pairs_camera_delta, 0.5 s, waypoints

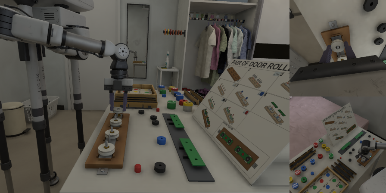R -108 47 694, -3 99 9, 100 3 5, 40. Base. Camera 274, 4 -97 -25

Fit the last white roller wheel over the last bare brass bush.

position x=+0 y=+2 z=+1 grip=-10 | base forward=-1 left=+0 turn_left=+0.0
